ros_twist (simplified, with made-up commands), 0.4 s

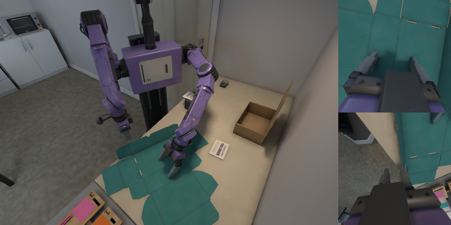R 412 -263 115, 0 1 -100, 99 12 0, 30. L 590 -124 20, 7 -50 -86, -99 -13 0, 94. Base. Camera 976 -211 725, -70 22 -68, 35 93 -6

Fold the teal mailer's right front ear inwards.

right_twist: {linear: {x: -0.060, y: -0.111, z: -0.007}, angular: {x: 0.00, y: 0.00, z: 0.00}}
right_gripper: {position: 0.030}
left_twist: {linear: {x: 0.000, y: 0.000, z: 0.000}, angular: {x: 0.00, y: 0.00, z: 0.00}}
left_gripper: {position: 0.094}
cmd_vel: {linear: {x: 0.000, y: 0.000}, angular: {z: 0.000}}
